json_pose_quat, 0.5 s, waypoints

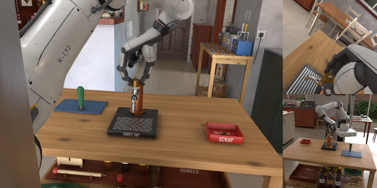R 537 -364 193, 0 0 -100, 37 93 0, 24, tips 22 44 176, 34 90 177, 9 90 177, -15 61 79, -31 59 72. Camera -264 -118 443, 89 -30 -34, -31 -95 3
{"arm": {"position": [0.537, -0.364, 0.193], "rotation": [0.001, -0.191, -0.982, 0.000], "gripper": 0.024, "thumb": [0.022, 0.044, 0.176], "index": [0.034, 0.090, 0.177], "middle": [0.009, 0.090, 0.177], "ring": [-0.015, 0.061, 0.079], "little": [-0.031, 0.059, 0.072]}}

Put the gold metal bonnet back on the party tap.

{"arm": {"rotation": [0.001, -0.190, -0.982, 0.000], "gripper": 0.009, "thumb": [0.023, 0.068, 0.168], "index": [0.032, 0.078, 0.174], "middle": [0.008, 0.078, 0.173], "ring": [-0.014, 0.060, 0.079], "little": [-0.030, 0.059, 0.072]}}
